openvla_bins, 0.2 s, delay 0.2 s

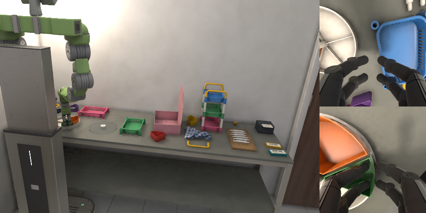R -715 134 1891, -5 93 37, 44 35 -83, 10, tips 18 -13 147, 18 13 146, -18 13 146, -18 -13 146. L -899 -26 2014, -5 93 35, -93 -18 33, 15, tips 18 15 147, 18 -16 146, -18 -16 146, -18 16 146. Base. Camera 1635, 5 -93 -35

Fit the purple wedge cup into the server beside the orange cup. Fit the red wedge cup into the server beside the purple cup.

128 121 125 128 128 128 30 128 128 128 128 128 128 128 128 128 128 128 128 128 128 128 128 128 128 31 128 128 128 128 128 128 128 128 128 128 128 128 128 128 128
